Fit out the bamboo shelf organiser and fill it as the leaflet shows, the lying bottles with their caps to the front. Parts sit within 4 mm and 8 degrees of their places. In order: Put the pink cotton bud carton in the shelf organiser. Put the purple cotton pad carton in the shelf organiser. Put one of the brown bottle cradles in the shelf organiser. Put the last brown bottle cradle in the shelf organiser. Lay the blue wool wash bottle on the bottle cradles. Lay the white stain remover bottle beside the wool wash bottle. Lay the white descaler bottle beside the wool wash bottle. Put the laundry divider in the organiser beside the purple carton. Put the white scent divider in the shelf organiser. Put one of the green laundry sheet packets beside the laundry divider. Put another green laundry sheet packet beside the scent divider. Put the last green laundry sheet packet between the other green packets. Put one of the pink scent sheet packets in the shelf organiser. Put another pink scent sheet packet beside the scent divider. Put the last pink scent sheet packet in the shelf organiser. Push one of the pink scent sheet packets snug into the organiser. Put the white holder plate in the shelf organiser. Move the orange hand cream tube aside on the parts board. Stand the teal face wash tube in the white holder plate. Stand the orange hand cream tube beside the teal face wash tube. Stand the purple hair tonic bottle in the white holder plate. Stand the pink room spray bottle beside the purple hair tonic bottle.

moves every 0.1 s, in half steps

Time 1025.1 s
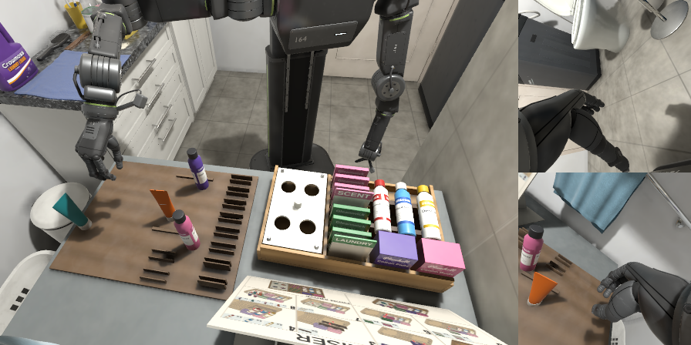C551 R413619348501600493469493405019t513523605i520555606m505555605r492534555l482533550e412574447 L616760473477587544409497458081t513510603i518411604m503410605r489410602l476412586e606647459

B485439474
B484437472
B484436471
B485438472
B486441474
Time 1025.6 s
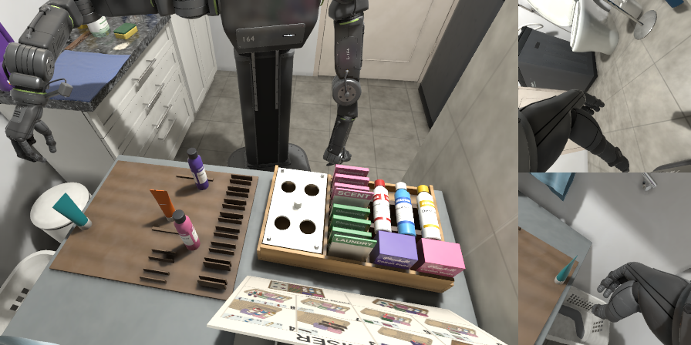C551 R366619364501600493460494409019t513523605i520555606m505555605r492534555l482533550e376574462 L582759468482587546405497468081t513510603i518411604m503410605r489410602l476412586e571647455

B487448477
B489456481
B492466485
B495477490
B497489495
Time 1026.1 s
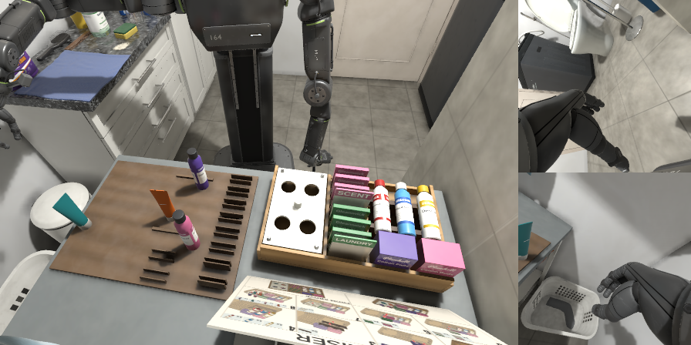C551 R341619375500600492455493411019t513523605i520555606m505555605r492534555l482533550e354574474 L562759467485587547404497473081t513510603i518411604m503410605r489410602l476412586e548647454

hold
hold
hold
hold
hold
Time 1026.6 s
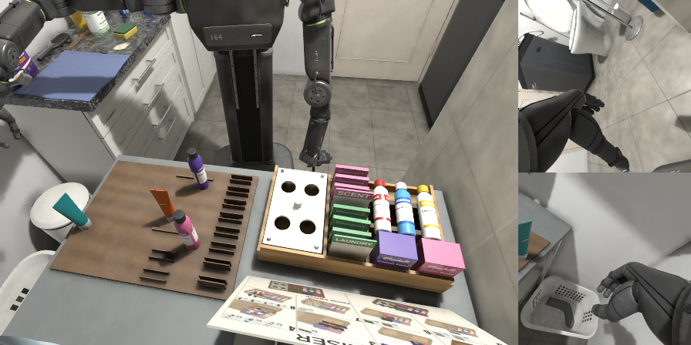C551 R342619375500600493454494411019t513523605i520555606m505555605r492534555l482533550e353574474 L562759467484587547404497473081t513510603i518411604m503410605r489410602l476412586e547647454

hold
hold
R509484496m500501500
R517472488500496500500t500497500i500503500m500503500
R526474480499478503500
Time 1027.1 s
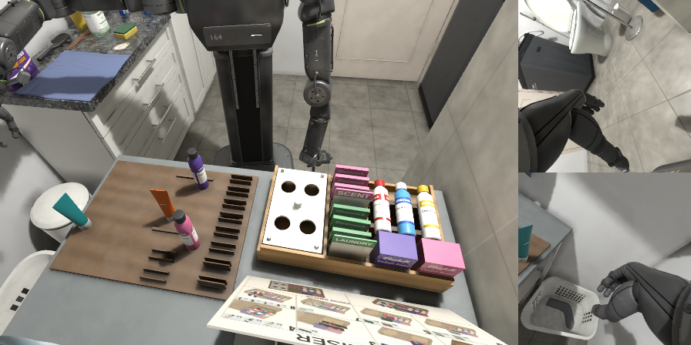C551 R343616373500600493456494411022t513522605i520557606m505557605r492534555l482533550e353573473 L562759467484587547404497473081t513510603i518411604m503410605r489410602l476412586e547647454

R533486472499456507500
R544498462498438510500
R555504451499428512500
R565506444499426512500
R568506441499424512500
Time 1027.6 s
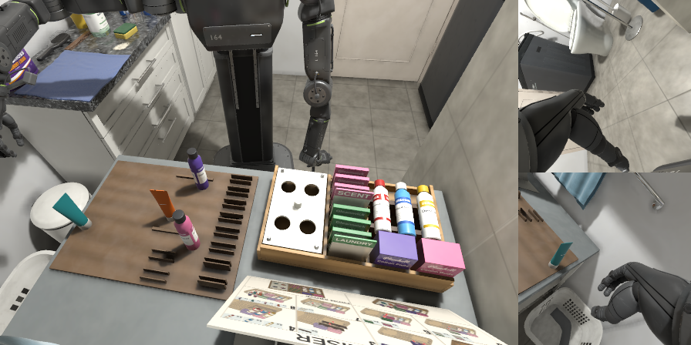C551 R353617364497600492501492400025t513520605i520558606m505558605r492534555l482533550e353573466 L562759467484587547404497473081t513510603i518411604m503410605r489410602l476412586e547647454

R568506441498424510500
R568506441498422510500
R567506444498422510500
R567506444499422512500
R566506442499424512500
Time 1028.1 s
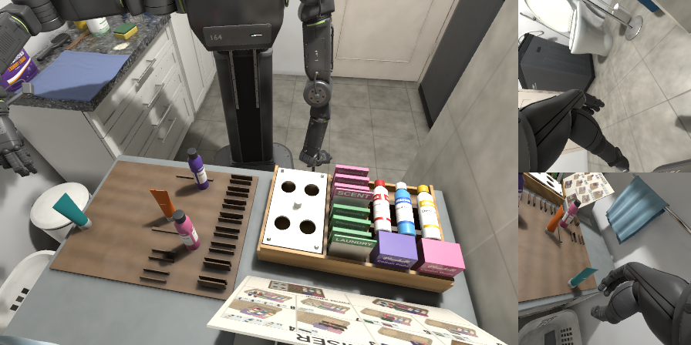C551 R367618351495599489556493417025t513520605i520558606m505558605r492534555l482533550e355572450 L562759467484587547404497473081t513510603i518411604m503410605r489410602l476412586e547647454

R568506441499424512500e531496398
R568506441499424512500 Le500500500
R565506444497424512500
R556508453498432510500
R545512464497444508500
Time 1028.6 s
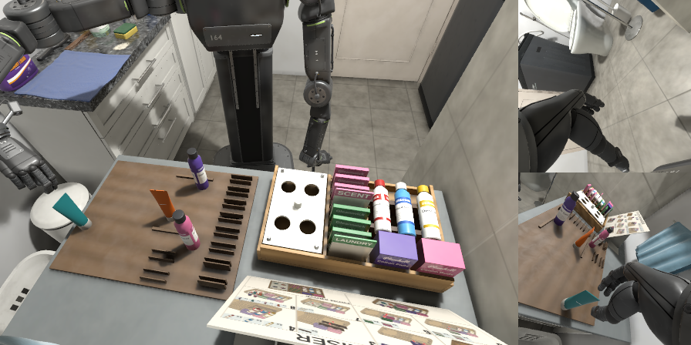C551 R381621339494599485591499458025t513520605i520558606m505558605r492534555l482533550e363572428 L562759467484587547404497473081t513510603i518411604m503410605r489410602l476412586e547647454

R530522478498464505500
R518530487
R508526494
hold
R503502501
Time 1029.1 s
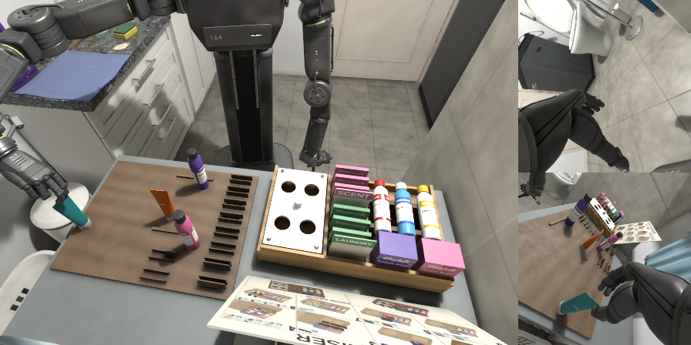C551 R384625336495598483595500469025t513520605i520558606m505558605r492534555l482533550e368575421 L562759467484587547404497473081t513510603i518411604m503410605r489410602l476412586e547647454

hold
hold
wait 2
R501516502
R501532502500498500500
R501544502
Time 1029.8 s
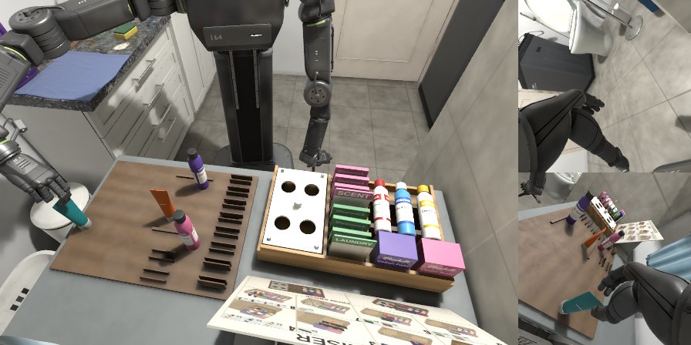C551 R383629336495598483595500469025t513520605i520558606m505558605r492534555l482533550e368576421 L562759467484587547404497473081t513510603i518411604m503410605r489410602l476412586e547647454

R501542502t500505500i500495500m500497500
R503528501t500508500i500493500m500495500
Ri500493500m500495500
Rt500507499i500493499m500495500
R502498504t500506499i500493499m500495500
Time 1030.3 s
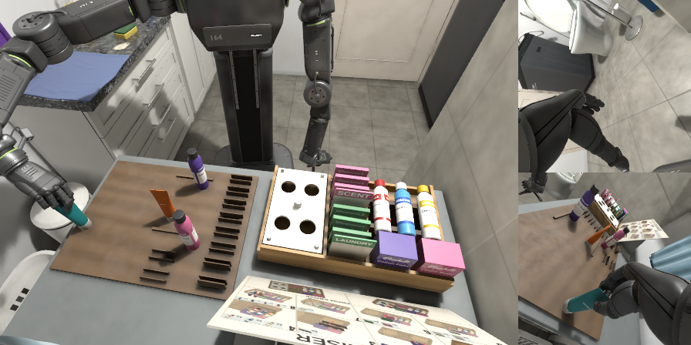C551 R384634336495598483595500470009t513529605i520550605m505552605r492534555l482533550e369579420 L562759467484587547404497473081t513510603i518411604m503410605r489410602l476412586e547647454

Rt500506500i500494500m500495500
Rt500504500m500495500
Rt500499500i499501500m500494500
Rt501505498i499497499m500498499
Rt501508497i499496498r500500498l500500498
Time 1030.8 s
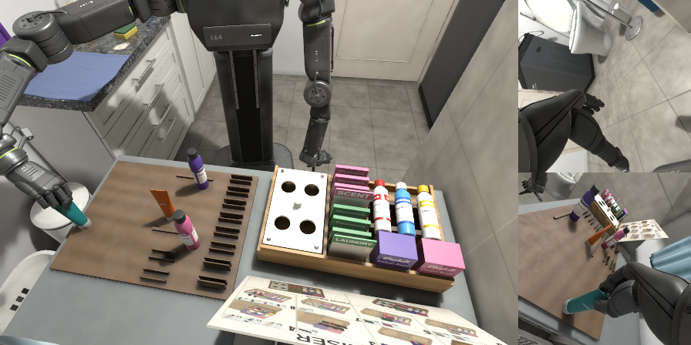C551 R383633336495598483595500470005t513530605i520547606m505547606r492534555l482533550e369579420 L562759467484587547404497473081t513510603i518411604m503410605r489410602l476412586e547647454

R503496501t501509498i499495499m500499499
R503476501m500498499r500500497e499484498
R505456502500504500500l501501498
R505454502500520500500i499495498m500497498r500500498
R510466502500540500500
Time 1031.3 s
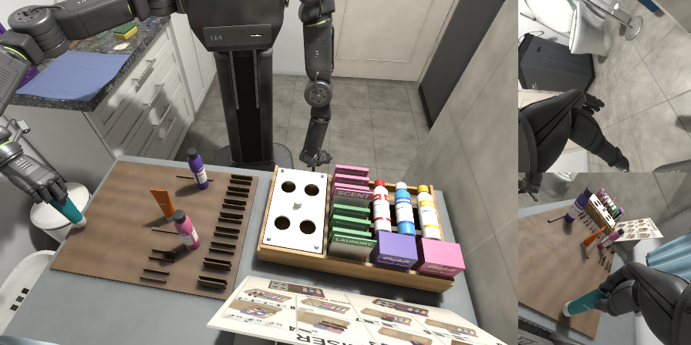C551 R384628336494598484593500464004t513531605i520547606m505548605r492534552l483534547e368576422 L562760467484587547404497473081t513510603i518411604m503410605r489410602l476412586e547647454

R509482500500558500500
R509488500500570500500r499501499l500500499
R509492500500576500500
R512492501500578500500
R512492501497580499500e490476518
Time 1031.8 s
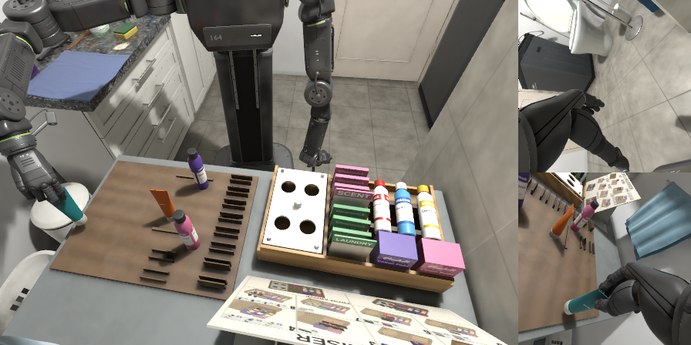C551 R385626336486599490563501422004t512531605i520547606m505548605r491535551l482534546e363572429 L562759467484587547404497473081t513510603i518411604m503410605r489410602l476412586e547647454

R511492500497580499500
R511494500497580499500
R511496500500580500500
R508496499500578500500
R508496499500574500500
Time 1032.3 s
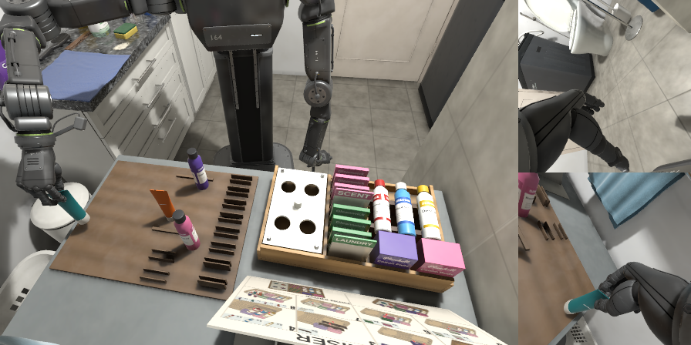C551 R387626336483599499509501400004t512531605i520547606m505548605r491535551l482534546e363569429 L562759467484587547404497473081t513510603i518411604m503410605r489410602l476412586e547647454

R506498499498564501500
R506502499498552501500
R507514501500534500500
R507526501
R503524503e508502488
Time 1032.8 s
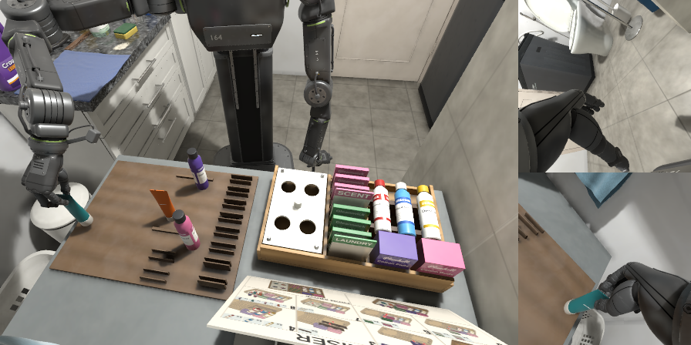C551 R388629336484599504480500402004t512531605i520547606m505548605r491535551l482534546e366569424 L562760467484587547404497473081t513510603i518411604m503410605r489410602l476412586e547647454

hold
R501502502
hold
hold
R501498502500502500500
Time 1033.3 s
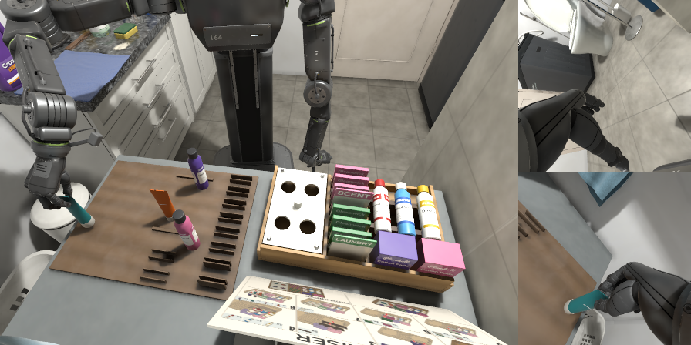C551 R388630336484599504480500402004t512531605i520547606m505548605r491535551l482534546e366569423 L562759467484587547404497473081t513510603i518411604m503410605r489410602l476412586e547647454

R501498502500504500500
R501498502500506500500
R501498502500506500500
R501498502499508498500
R500498500
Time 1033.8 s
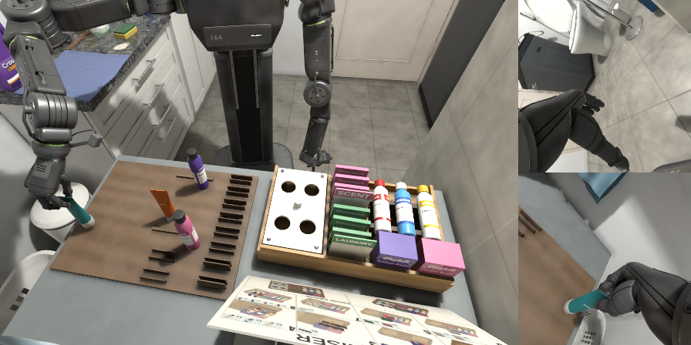C551 R388630336484599504475501403004t512531605i520547606m505548605r491535551l482534546e367569423 L562759467484587547404497473081t513510603i518411604m503410605r489410602l476412586e547647454

R500498500499506498500
R500500500499506498500
R501506502
R501514502500504500500
R502516504
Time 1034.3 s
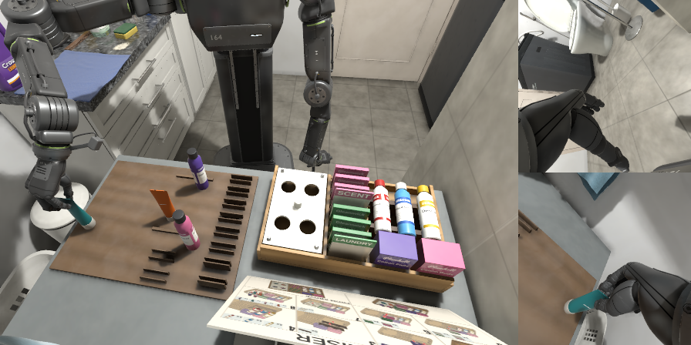C551 R387632336486599505472501404004t512531605i520547606m505548605r491535551l482534546e367570422 L562759467484587547404497473081t513510603i518411604m503410605r489410602l476412586e547647454

R501514502
R501508502
hold
hold
hold
R503476503
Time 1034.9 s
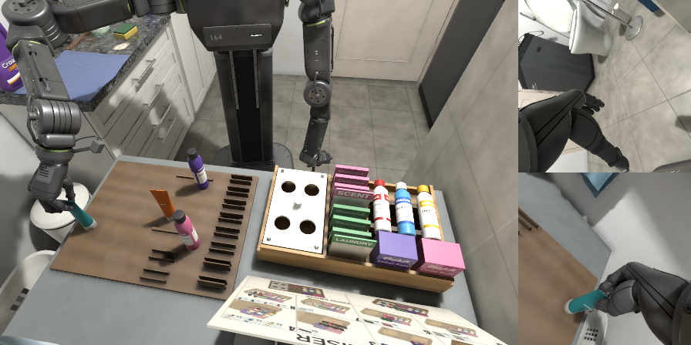C551 R387633336485599505472501404004t512531605i520546606m505548605r491535551l482534546e367570422 L562759467484587547404497473081t513510603i518411604m503410605r489410602l476412586e547647454

R503448503
R505410502
R510386502e499460507
R525376502
R547376501
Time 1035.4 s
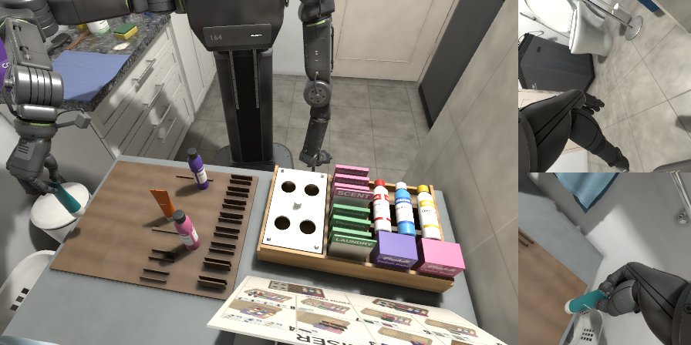C551 R390614336486599505472500404004t512531605i520546606m505548605r491535551l482534546e367565423 L562759467484587547404497473081t513510603i518411604m503410605r489410602l476412586e547647454

R577392500497500499500e523452479
R603414500494500496500e535438471
R621442500492500493500e546428466 Le500500500
R630466501492500493500e554432460
R635482503492500493500e560448453
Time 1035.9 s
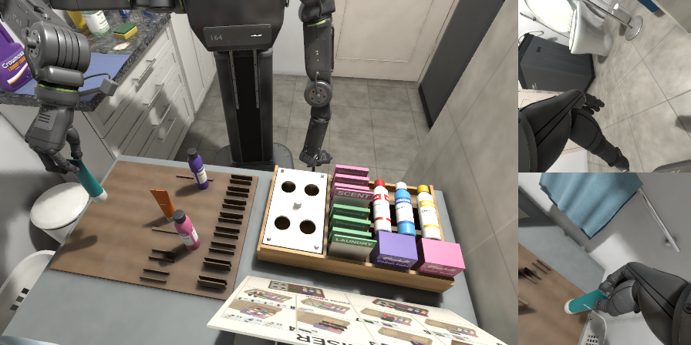C551 R413599335489599500472497404004t512531605i520546606m505548605r491535551l482534546e374552418 L562760467484587547404497473081t513510603i518411604m503410605r489410602l476412586e547647454

R638492504493500494500e568452452
R639496505493500494500e573458452
R638496508492500493500e581456455
R637496513492500493500e584458458 Le499500498
R636494515492500493500e587462460
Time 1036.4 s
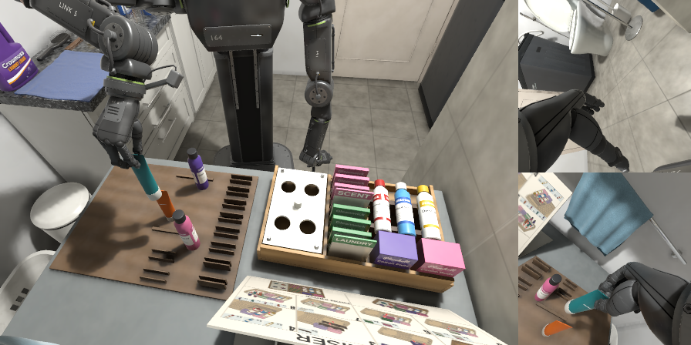C551 R442598337494600495471493404004t512531605i520546606m505548605r491535551l482534546e390542408 L562760467484587547404497473081t513510603i518411604m503410605r489410602l476412586e548647454

R636496520492500493500e596458465
R635496522492500493500e600466468 Le498500501
R636496524490500493500e606462476
R635496527492500493500e611468483 Le505500498
R632496530492500493500e610476485
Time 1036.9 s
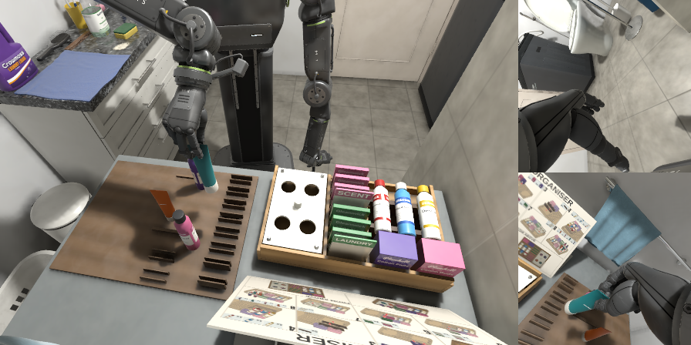C551 R471598341498599489470489405004t512531605i520546606m505548605r491535551l482534546e412534402 L562760467484587547404497473081t513510603i518411604m503410605r489410602l476412586e546647454

R631496533493500494500e604488488
R631496537491500495500e602498489
R630498540490500493500e608496495
R628506541490498492500e607504500 Le496500502
R626516540e597530491
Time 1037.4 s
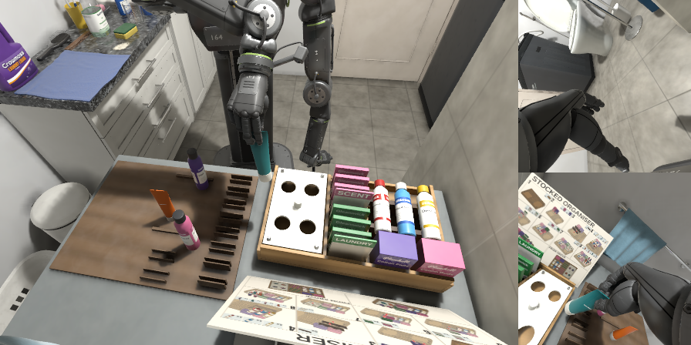C551 R499598349503598483470484406004t512531605i520546606m505548605r491535551l482534546e435532401 L562760467484587547404497473081t513510603i518411604m503410605r489410602l476412586e546647454

R607536533505500502500e587566478
R585556523521500512500e587576478 Le500500500
R554570513531500521500e583568489
R534574507532498523500e579554499
R515564504526500519500e559542504
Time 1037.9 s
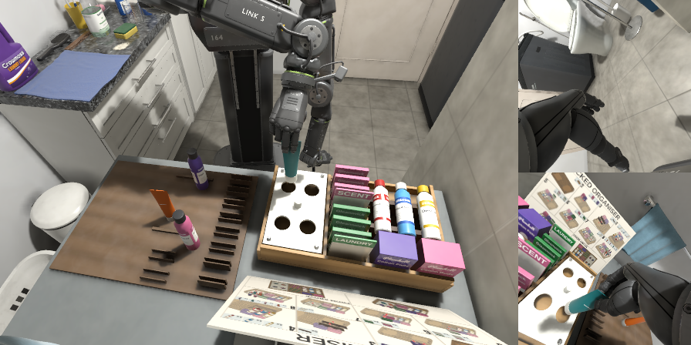C551 R514611353491600499471497404004t512531605i520546606m505548605r491535551l482534546e454545398 L563760467484587547404497473081t513510603i518411604m503410605r489410602l476412586e547647454

R506550504519500513500e540534502
R501528502
hold
R496502502
hold
hold
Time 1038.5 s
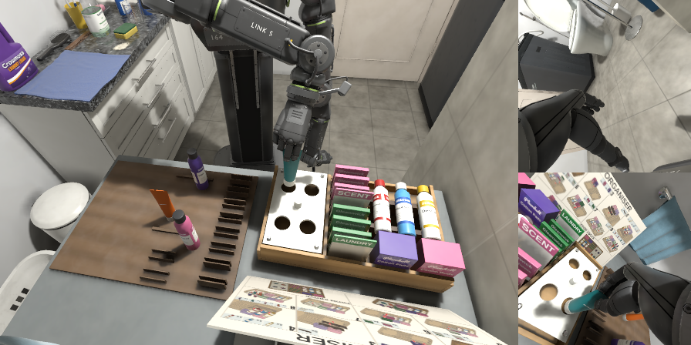C551 R515616354487599505471501404004t512531605i520546606m505548605r491535551l482534546e459549399 L563760467484587547404497473081t513510603i518411604m503410605r489410602l476412586e546647454

hold
hold
R496498502
R495498502
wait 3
R499504498500498500500
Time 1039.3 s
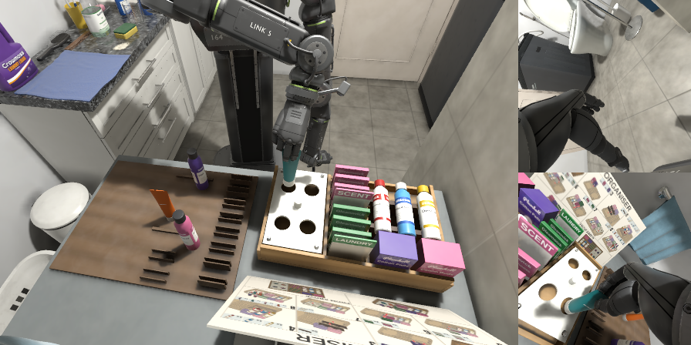C551 R514616353487599505471501404004t512531605i520546606m505548605r491535551l482534546e458549399 L562760467484587547404497473081t513510603i518411604m503410605r489410602l476412586e546647454

R498510496498498501500
R498518496
R497520499
R498516501
hold
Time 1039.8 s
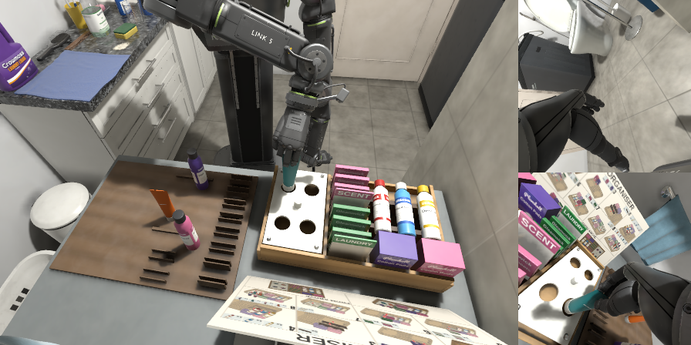C551 R514620353486599505472501404004t512531605i520546606m505548605r491535551l482534546e459551398 L563760467484587547404497473081t513510603i518411604m503410605r489410602l476412586e546647454

hold
hold
R498512501e499520494
R498524501502500499500e498532490
R498536501e495540489
R498540501
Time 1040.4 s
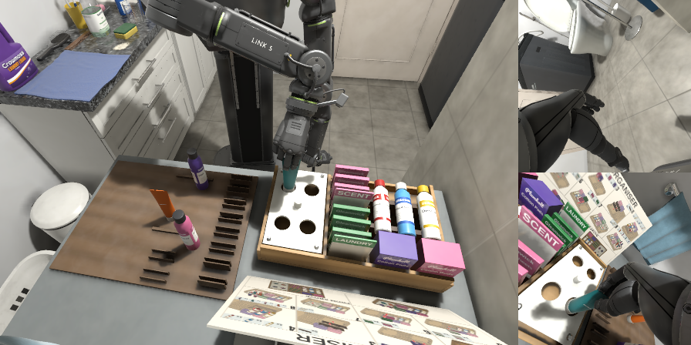C551 R515624352486599505472501404004t512531605i520546606m505548605r491535551l482534546e459555397 L562760467484587547404497473081t513510603i518411604m503410605r489410602l476412586e547647454

R499542503502498499500
R499538503e499534494
R497530503e498530495
R496520502 Le500500500
R496510502
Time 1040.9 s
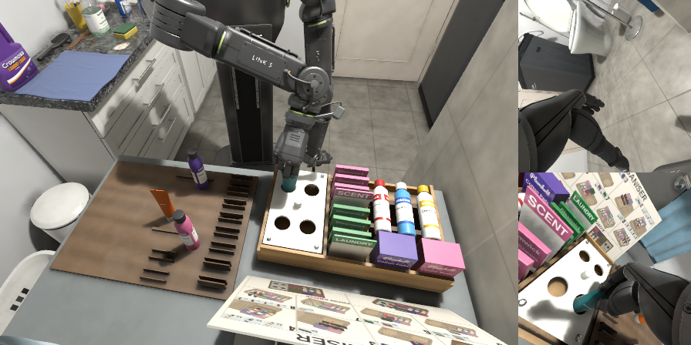C551 R515631352486599506472502404004t512531605i520546606m505548605r491535551l482534546e458562396 L563760467484587547404497473081t513510603i518411604m503410605r489410602l476412586e548647454

Rt500506498i500497499m500498500
R499500503t500502500i500499500m500499500
Rt500499500i500501500m500501500
Rt500499500i499501500
Rt500498500i500502500m500502500
Rt500498500i500503500m500503500
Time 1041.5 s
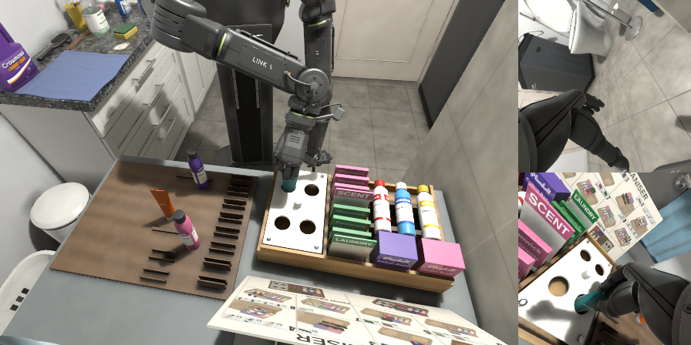C551 R515632352486599506472502404007t512529605i520548606m506550605r491535551l482534546e459562396 L562760467484587547404497473081t513510603i518411604m503410605r489410602l476412586e547647454

Rt501494500i500506500m500506500r500500501l500500501
Rt501494499i500507499r500500502l500499502
hold
Rt500498500m500501500r500500502l501499502
R496494502i500501500r500500502l500500501
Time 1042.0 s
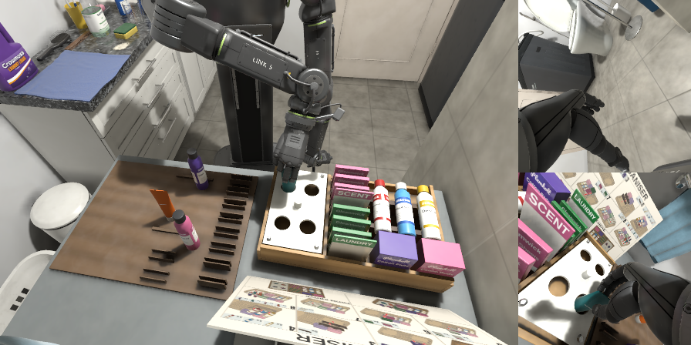C551 R515632352486599506472502404020t513523605i520555605m506555605r491534553l482533548e459562396 L562760467484587547404497473081t513510603i518411604m503410605r489410602l476412586e547647454

R496480502t500501500l500500501
R499462503r500500502l500500502e500472504
R499442503e501456508 Le499500498
R499430503e501446513
R499432503e501450513
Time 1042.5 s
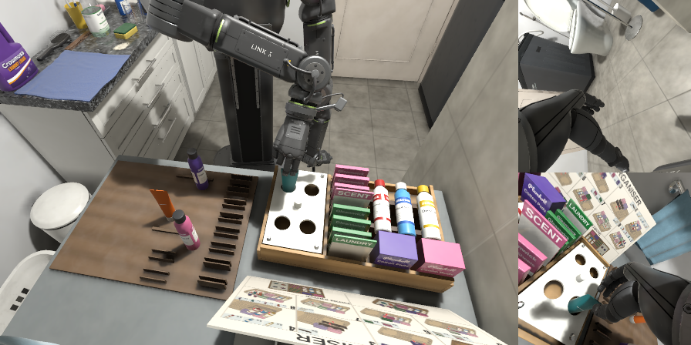C551 R515624353486599506473502404019t513524605i520556605m506555605r491534555l482533550e458556397 L562760467484587547404497473081t513510603i518411604m503410605r489410602l476412586e547647454

R498446501e500462511
R498466501e501476508
R496484502
hold
hold
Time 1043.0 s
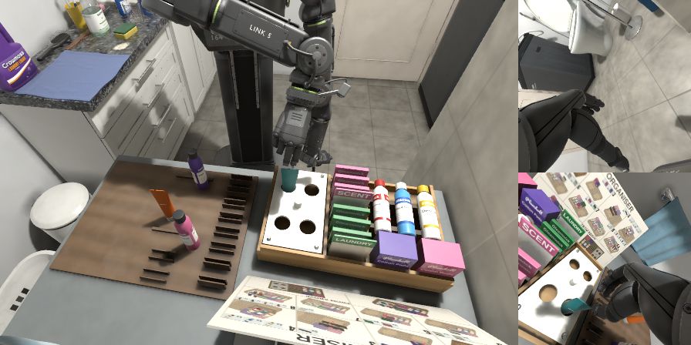C551 R515617352486599506473502404019t513524605i520556605m506555605r491534555l482533550e458550398 L562760467484587547404497473081t513510603i518411604m503410605r489410602l476412586e547647454

hold
B502502498
B508509494
B516519488
B525530482
B533538476
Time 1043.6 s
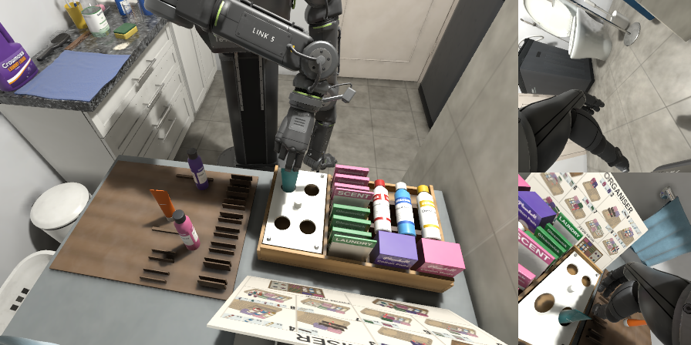C551 R517616346487599506470502405019t513524605i520556605m506555605r491534555l482533550e463550393 L569759459486587547403497476081t513510603i518411604m503410605r489410602l476412586e553647446

B539544472
B542547469
B543549468
B543549468
B541546470
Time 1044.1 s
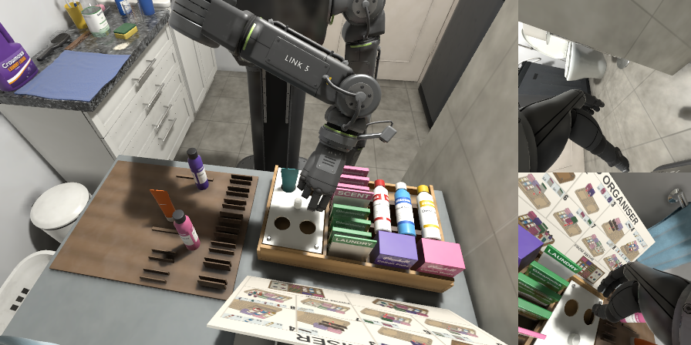C551 R526617322487599508459502409019t513524605i520556605m506555605r491534555l482533550e477550375 L590760428491587548401497487081t513510603i518411604m503410605r489410602l476412586e572647417

B536540474
B529533479
B521524484
B512514490
hold
